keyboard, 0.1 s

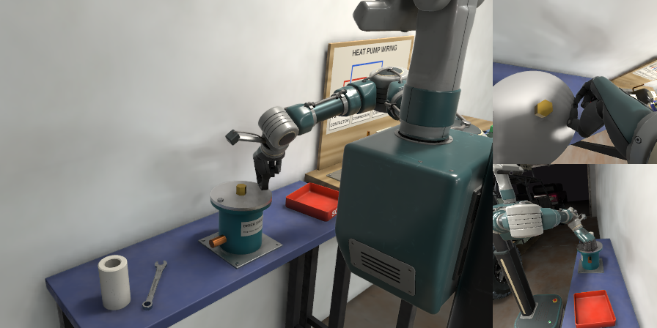R 51 480 1023, 1 100 -1, -14 1 99, 4, tips 17 32 106, 18 59 109, 6 43 74, -10 40 66, -21 39 60. Camera 1407, 1 38 93, 100 -2 0

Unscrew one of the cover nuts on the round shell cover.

> q1 x4 thumb 0 3 -2 index 1 -3 -2 middle 0 0 -1 ring 0 0 -1 little 1 0 -1
